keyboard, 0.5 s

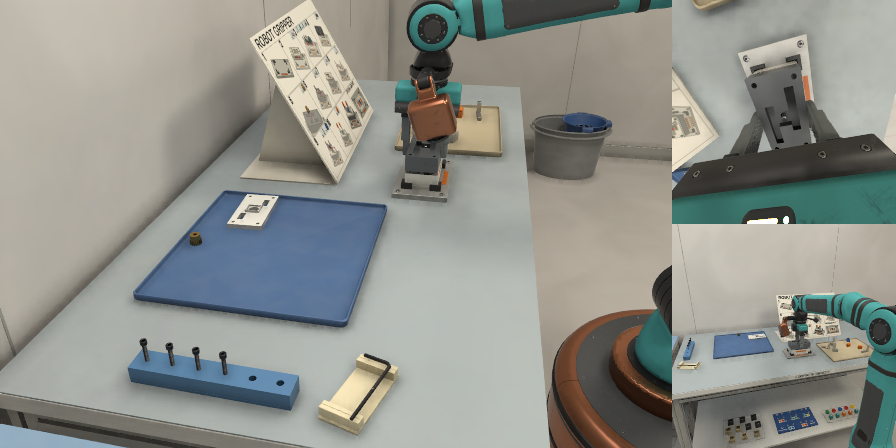R 156 430 1055, 0 100 1, 97 0 -23, 58. Camera 495, -1 48 87, 100 2 0

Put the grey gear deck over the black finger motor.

> f5 x10
